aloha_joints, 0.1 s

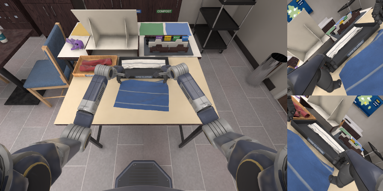R joints 19 40 -45 67 17 -54 15, 652 -128 92, 10 2 -99, 98 17 10, 36, tips 14 21 124, 21 72 125, 4 73 125, -13 73 122, -27 75 109. L joints 14 35 -29 67 15 -55 2, 651 145 89, 10 -2 -99, -98 19 -11, 36, tips 15 -21 124, 21 -72 125, 4 -72 125, -13 -73 121, -28 -75 110. Torso joints 708. Base. Head 0 56. Camera 107 0 706, 55 0 -83, 0 -100 0
[0.239, 0.614, -0.502, 1.166, 0.258, -0.958, 0.039, 0.38, 0.015, -0.021, 0.124, 0.021, -0.072, 0.125, 0.004, -0.072, 0.125, -0.013, -0.073, 0.121, -0.028, -0.075, 0.110, 0.339, 0.691, -0.789, 1.162, 0.300, -0.940, 0.253, 0.38, 0.014, 0.021, 0.124, 0.021, 0.072, 0.125, 0.004, 0.073, 0.125, -0.013, 0.073, 0.122, -0.027, 0.075, 0.109, 0.708, 0.000, 0.000, 0.000, 0.000, 0.979]

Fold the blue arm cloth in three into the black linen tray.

[0.256, 0.544, -0.508, 1.296, 0.210, -1.066, 0.076, 0.39, 0.015, -0.020, 0.124, 0.021, -0.073, 0.125, 0.004, -0.073, 0.125, -0.013, -0.074, 0.121, -0.028, -0.075, 0.110, 0.376, 0.605, -0.807, 1.318, 0.218, -1.067, 0.337, 0.38, 0.015, 0.021, 0.124, 0.021, 0.073, 0.125, 0.004, 0.073, 0.125, -0.013, 0.073, 0.122, -0.027, 0.076, 0.109, 0.708, 0.000, 0.000, 0.000, -0.001, 0.979]
